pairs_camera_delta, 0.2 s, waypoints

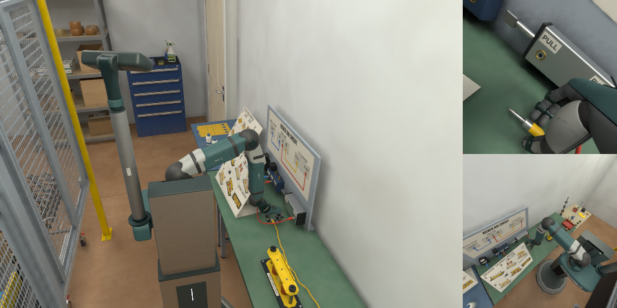R 231 371 1745, 1 81 58, 96 -16 22, 25, tips 15 27 124, 24 66 125, 6 66 125. Base. Camera 1234, 0 -86 -52

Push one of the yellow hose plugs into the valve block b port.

position x=+0 y=+1 z=+1 rotation rx=+0.0 ry=+0.1 rz=-0.1 grip=-9 thumb thumb_x=+0 thumb_y=+5 thumb_z=+0 index index_x=+0 index_y=-5 index_z=+0 middle middle_x=+0 middle_y=-4 middle_z=+0 | base forward=+0 left=+0 turn_left=+0.0
